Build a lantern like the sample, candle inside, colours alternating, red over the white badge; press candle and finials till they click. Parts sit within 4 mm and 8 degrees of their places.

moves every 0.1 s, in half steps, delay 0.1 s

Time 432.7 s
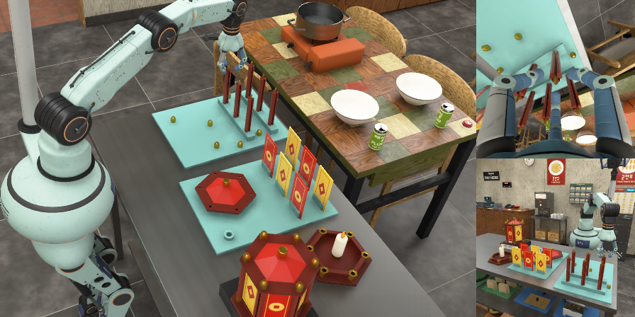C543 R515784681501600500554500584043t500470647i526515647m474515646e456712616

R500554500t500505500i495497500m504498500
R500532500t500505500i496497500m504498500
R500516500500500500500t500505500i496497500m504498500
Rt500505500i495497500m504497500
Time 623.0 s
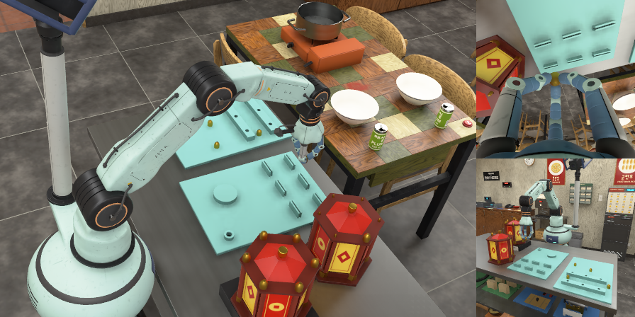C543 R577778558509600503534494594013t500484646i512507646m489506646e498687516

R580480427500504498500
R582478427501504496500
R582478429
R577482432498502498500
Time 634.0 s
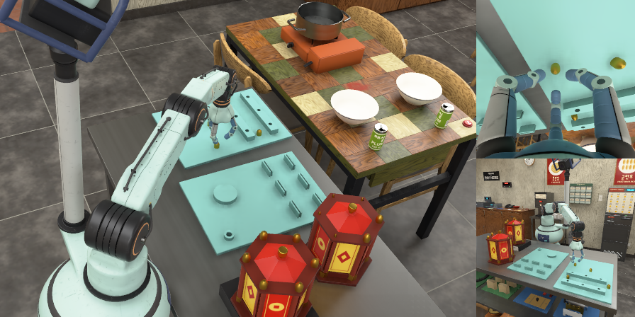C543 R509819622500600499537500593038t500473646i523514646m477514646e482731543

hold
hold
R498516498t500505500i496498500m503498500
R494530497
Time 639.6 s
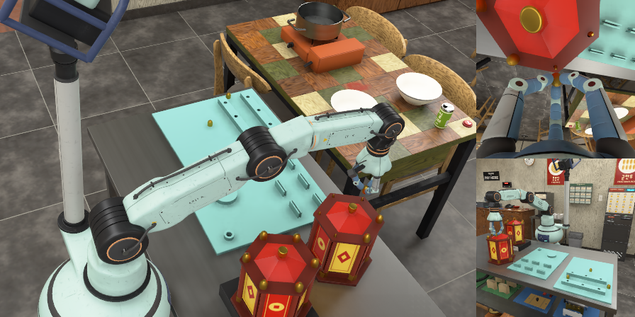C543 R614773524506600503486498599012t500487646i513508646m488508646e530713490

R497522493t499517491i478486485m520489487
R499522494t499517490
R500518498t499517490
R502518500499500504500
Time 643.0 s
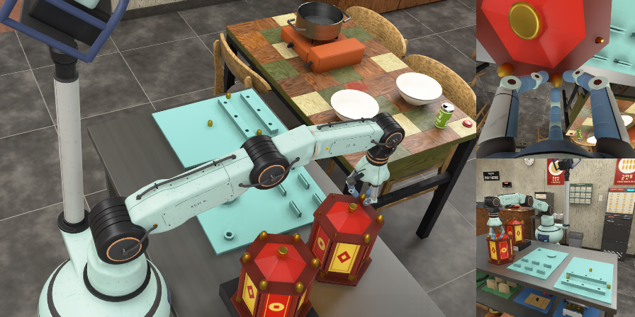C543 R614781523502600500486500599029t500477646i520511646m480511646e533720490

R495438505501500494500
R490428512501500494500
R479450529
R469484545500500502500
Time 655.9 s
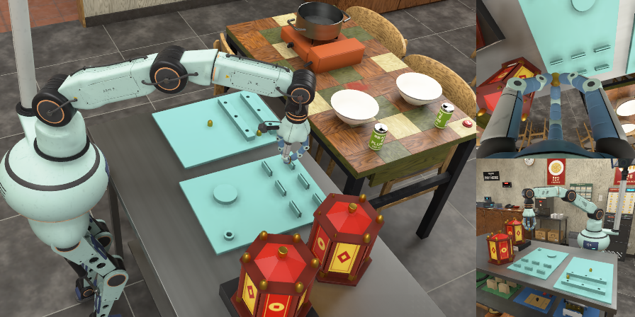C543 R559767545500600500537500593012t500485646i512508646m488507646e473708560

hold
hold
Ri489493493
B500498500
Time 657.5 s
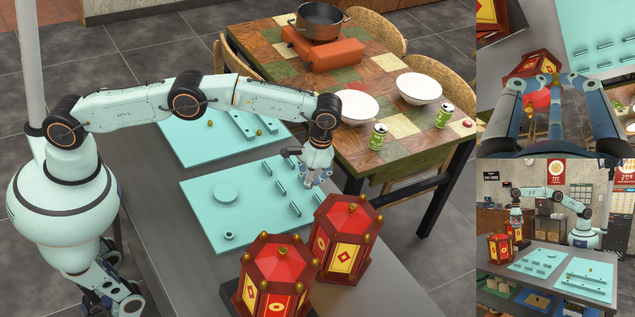C543 R573767519500600500537500593013t500485646i512507646m488507646e486709536

B501463501
B501464501
B501465501
B501467501
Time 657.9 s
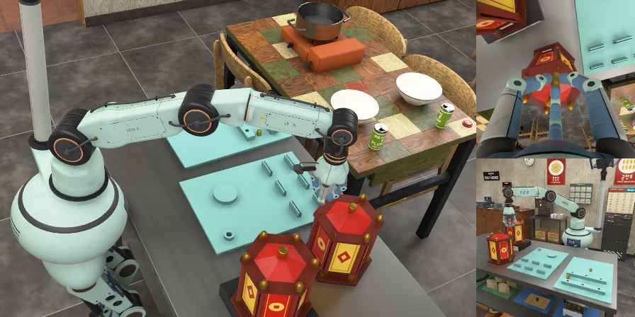C543 R581767505500600500537500593013t500485646i512507646m488507646e494709522

B500469500
B500472500
B500475501
B501478501
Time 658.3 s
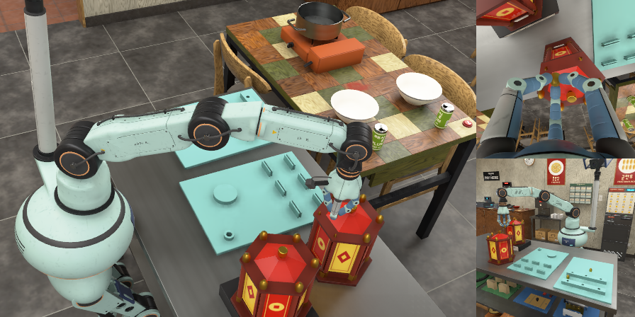C543 R587767493500600500537500593013t500485646i512507646m488507646e501709510

B501482500
B500486500
B500491500
B500496500
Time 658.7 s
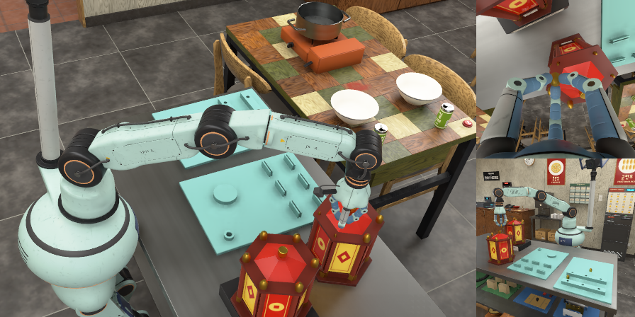C543 R591767487500600500537500593013t500485646i512507646m488507646e505709503

hold
hold
Ri490492494
hold
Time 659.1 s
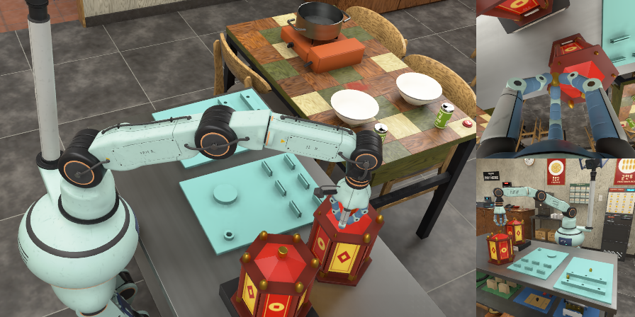C543 R591767487500600500537500593013t500485646i512507646m488507646e505709502

hold
hold
R498510508
R495522515
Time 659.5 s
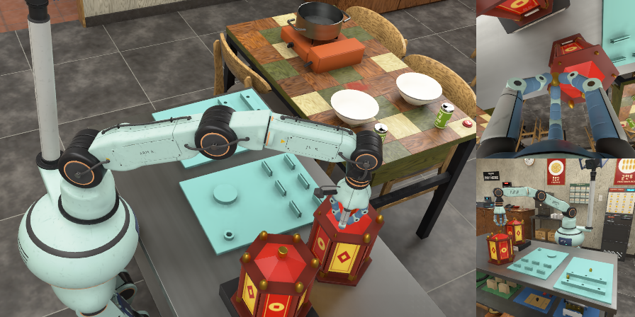C543 R591767487500600500537500593013t500485646i513507646m488507646e505709502

R495528513
R499524506
R500516502
R500506500
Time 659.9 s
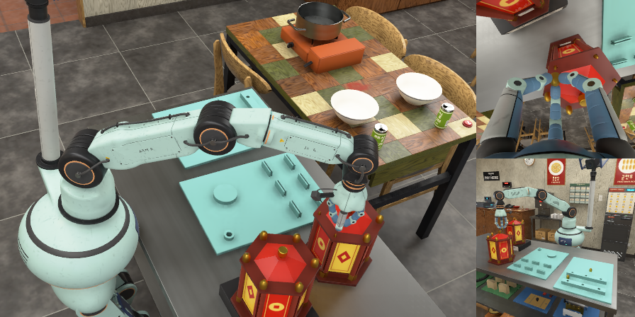C543 R590773489500600500537500593013t500485646i513507646m488507646e504706503

hold
hold
R498512500t500514492i483490490m516491490
R496524499t500517491i480488487m519489488
R496524499t500517490m519489487
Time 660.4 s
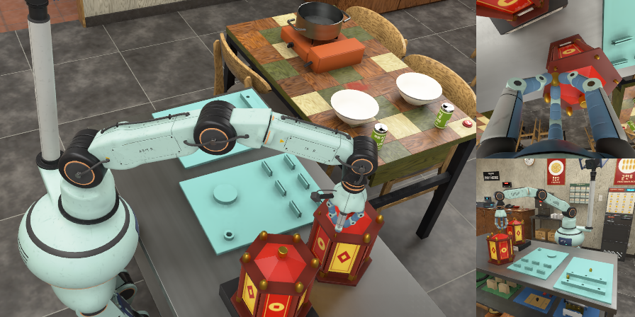C543 R590774489500600500537500593012t500485646i512507646m488507646e504706503

R498518500i479488486
R500518500
R500518500
R500520500
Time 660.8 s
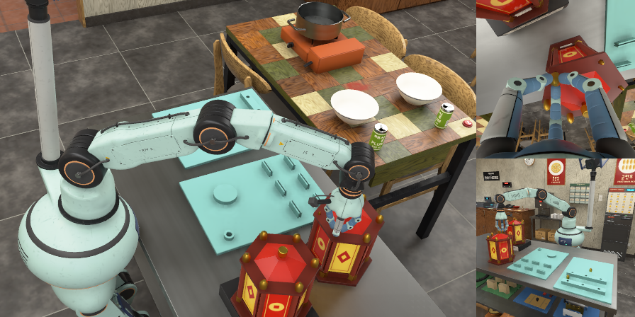C543 R590779489500600500537500593011t500486645i512507646m489507646e504706503

R500520500
R500518500
R500522500t501519490i477486484m521487485
Rt501521488i474484481m524485482
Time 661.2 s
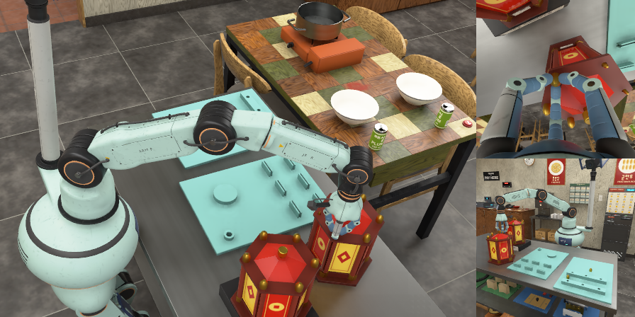C543 R590781489501600500537500593011t500486645i512507646m489507645e504706503

Rt500522487i471483478m527484479
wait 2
R502514500
R502506500
R500500500
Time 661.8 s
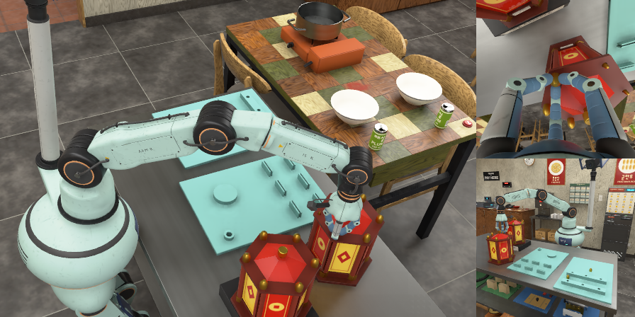C543 R590781489500600500537500593011t500486645i512507646m489507645e504707503

R500496500
R500494500
Rt500517491i477487484m521488485
Ri478487485m521488486
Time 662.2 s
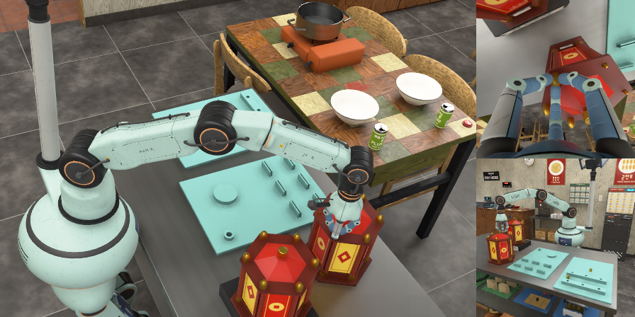C543 R590781489500600500537500593011t500486645i512507646m489507645e504706503

Rt500519489i475486482m524486483
Rt500516492i480488487m519489487
R500502500t500506497i493496496m507496496
R500504500t500499500i501501500m499501500
R500504500t500497500i502502500m497502500
Rt500496500i503502500m496502500
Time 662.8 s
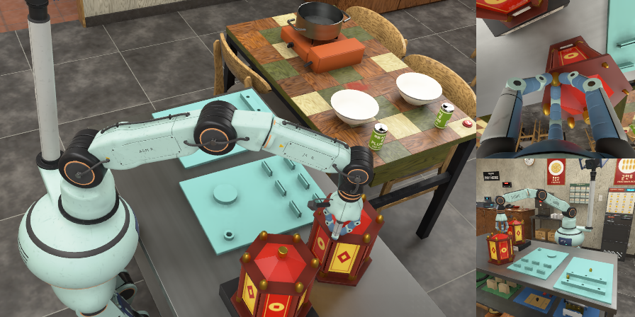C543 R590781489500600500537500593013t500485646i513507646m488507646e504706503

hold
Ri502501500
R500496500t500495500i506503500m495503500
R500480500t500493501i508504501m493504501
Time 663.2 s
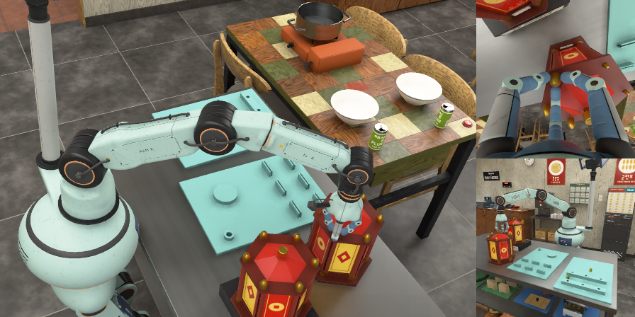C543 R590781489500600500537500593021t500481646i516509646m484509646e504707503

R500460502t500493501
R497436506
R491424513i502501500m498501500
R482438531t500499500
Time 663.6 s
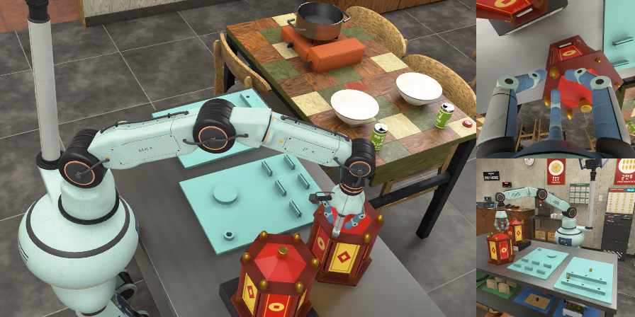C543 R589773490500600500537500593036t500474647i523513647m478513646e503705504

R472466552m499501500
R461496574
R453518587
R450528592
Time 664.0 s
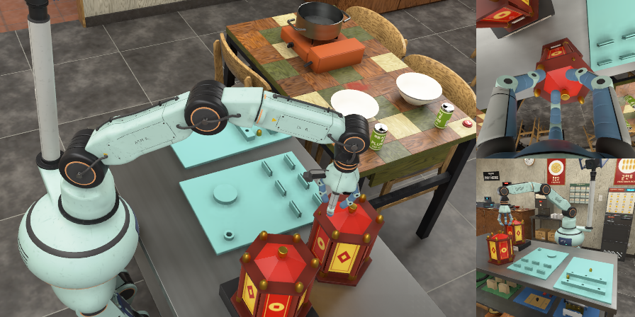C543 R584765500500600500537500593038t500473647i524513647m477514646e497693509

R450530592
R452530591
R452530591
R452530591
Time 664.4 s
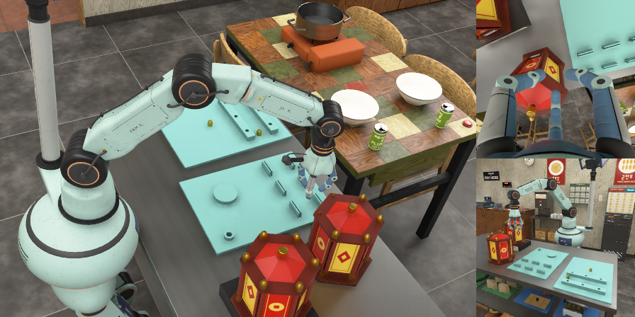C543 R573771521500600500537500593038t500473647i524513647m477514646e489683519

R452530591
R450530592
R450530590
R450532592
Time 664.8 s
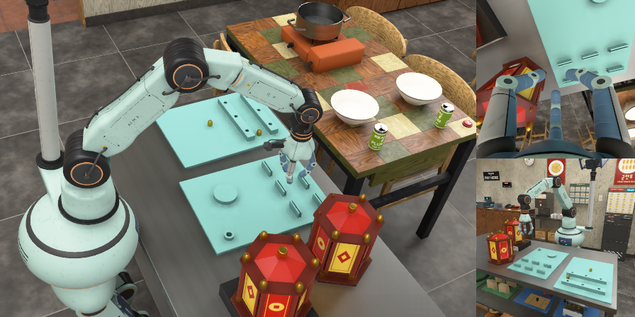C543 R562778541501600500537500593038t500473647i524513647m477514646e483679528

R452532593
R452530591
R452530593
R450530592
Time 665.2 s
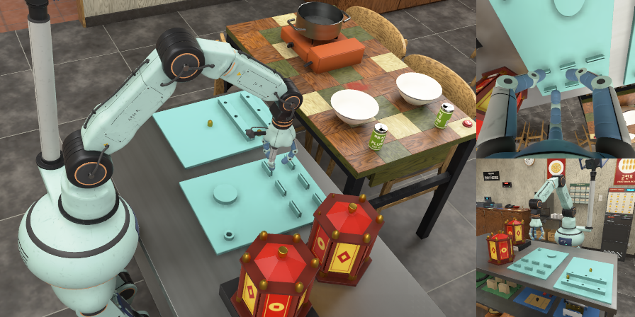C543 R551785561500600500537500593038t500473647i524513647m477514646e479678536

R450532592
R452530591
R452530591
R452530591
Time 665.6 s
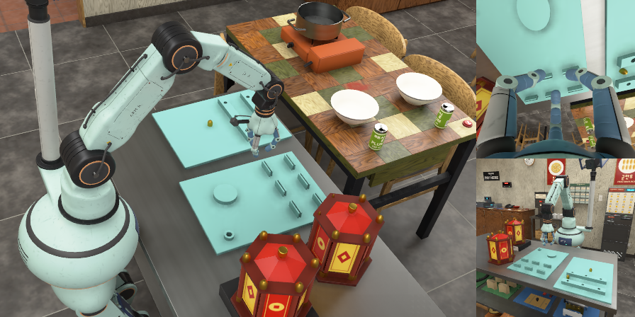C543 R539792582501600500537500593038t500473647i524513647m477514646e477680546

R452530589
R452532591
R452530591
R452532591
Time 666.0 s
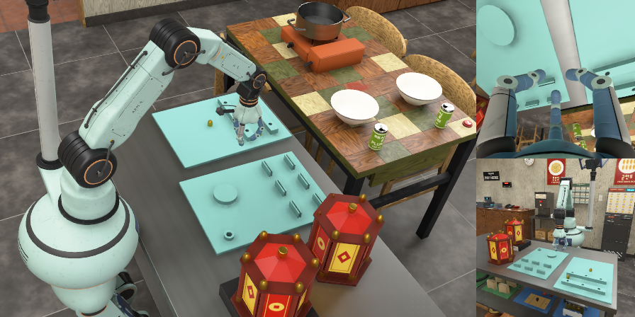C543 R529799602501600499537500593038t500473647i524513647m477514646e475684557

R452530591502502500500
R450530592
R452530591
R452532593
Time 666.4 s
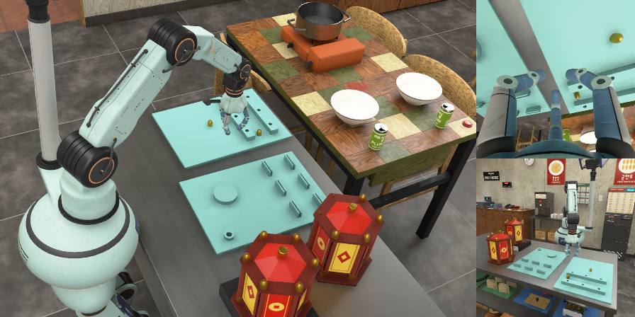C543 R518806622500600500538500593038t500473647i524513647m477514646e472691569

R452532591
R453534587
R456536581
R468536559
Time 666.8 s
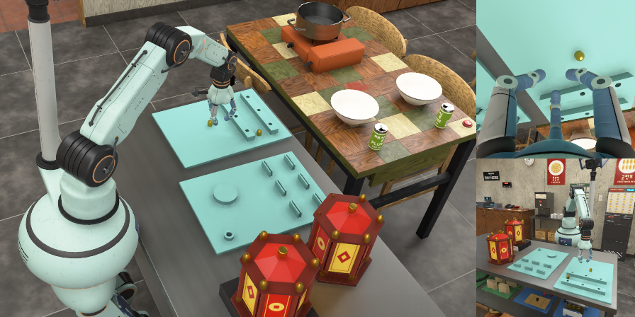C543 R507813642500600500537500593038t500473647i524513647m477514646e468701581

R481532535
R493518515
R499506504
hold
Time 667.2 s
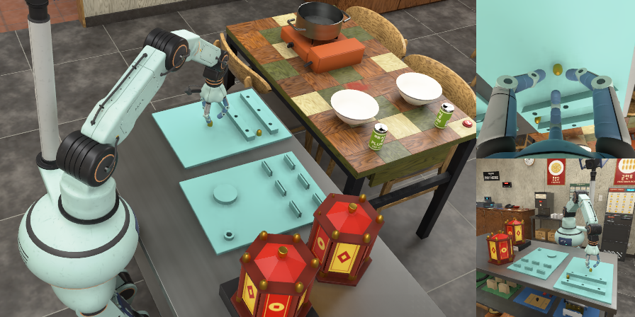C543 R502819651500600500537500593038t500473647i524513647m477514646e466709587

R500500500
R500502500t500505500i495498500m504498500
R495516503
R493530505t500505500i495497500m504497500
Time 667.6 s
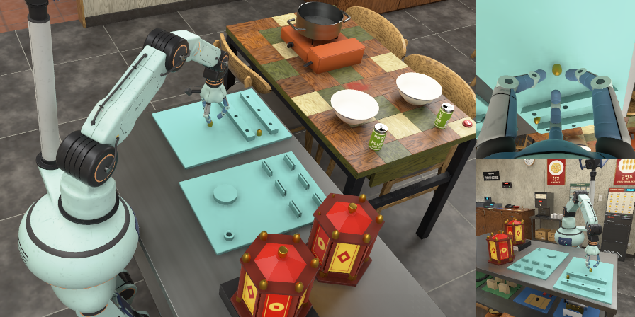C543 R502820651500600500537500593034t500475647i522513647m478513646e466709587

R495532503t500505500i495497500m504497500
R498526502t500505500i495497500m504497500
R498514500t500505500i495497500m504498500
R500504500t500505500i495497500m504498500
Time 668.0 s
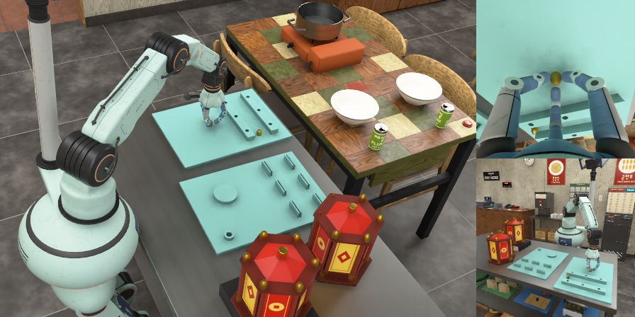C543 R501826652500600500537500593022t500482647i516509647m483510647e466713589

Rt500505500i495497500m504498500
R500500500t500501500i499499499m504498500
Rt500499500m504497500
Rt500505498i494496497m504498498
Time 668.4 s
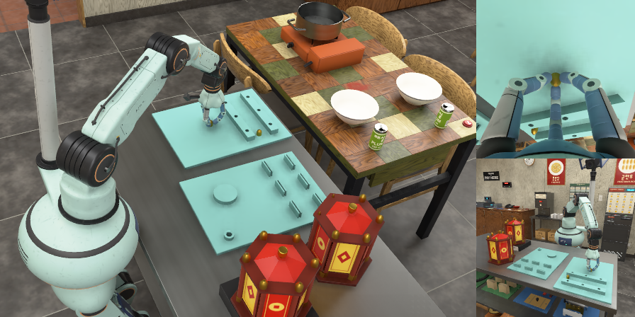C543 R501826652500600500537500593016t500484647i514508647m486508647e466713589

Rt500511496i487492494m509495495
Rt500513494i484491492m512493492
hold
Ri486491492
R500498500t500510495
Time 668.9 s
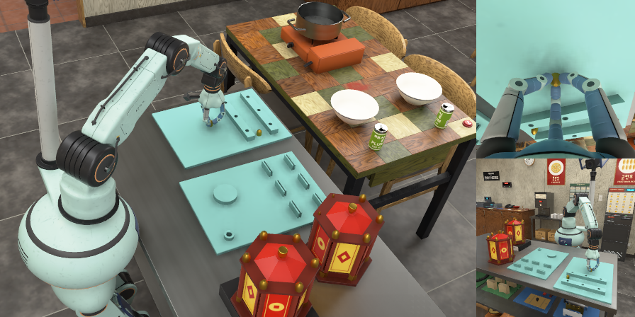C543 R501826652500600500537500593013t500486647i512508647m487507646e466713589

R500480500
R500458500
R500432498
R504418491
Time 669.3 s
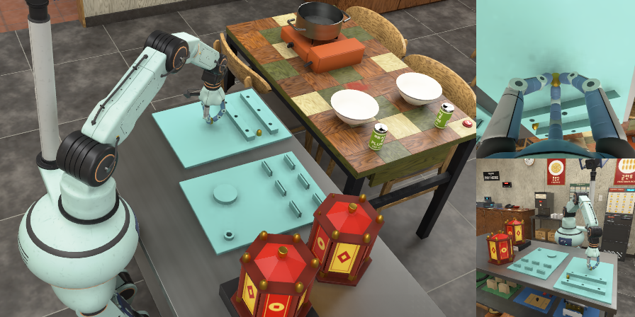C543 R501822652501600500537499593013t500486647i512508647m487507646e466710588

R515422472500498502500
R528440450498496502500t500512494i485490491m513492492
R540456428498494500500t500510495i487491493m511493494
R549468414500494500500
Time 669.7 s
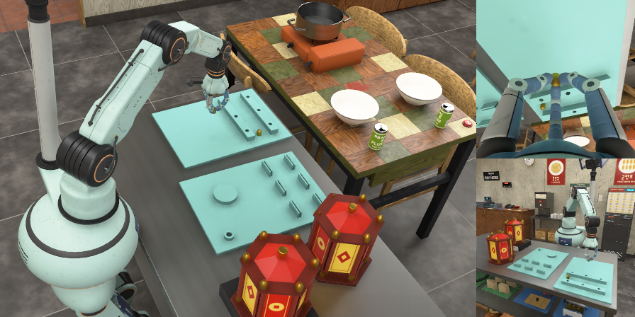C543 R504806646500600500536500593013t500486647i512508647m487507646e465699581

R550476408500492500500t500511495i486491492m512493493
R550476408498492500500i487491493m511493494
R550476410498492500500t500512494i485490491m513492492
R550476408498490500500t500513493i483489490m515492491
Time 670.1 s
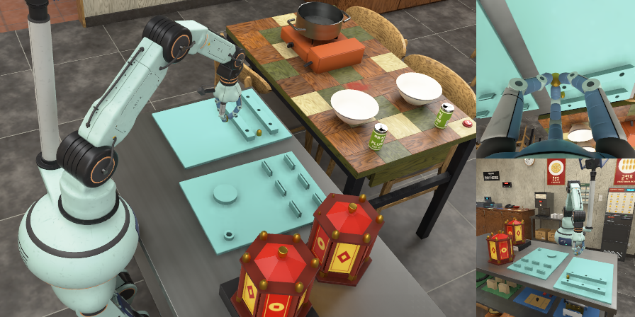C543 R515799626500600501531499595013t500486647i512507647m487507646e469689569

R550476408498490500500t500512494i485490491m513493492
R552476408498490500500t500511495i486491492m512493493
R552476408500488500500t500510495i487491493m511493494
R550478408500488500500
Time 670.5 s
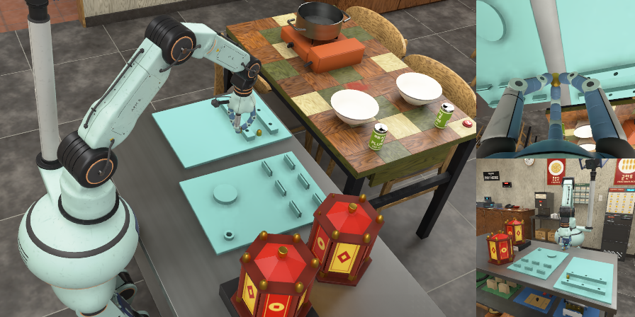C543 R527794606500600501523499597012t500486647i512507647m487507646e472682557

R552476408498488500500
R550476410498488500500t500511494i486490491m512493493
R550476408498488500500t500511495i487491492m511494494
R550478410498488500500i486490492m512493493
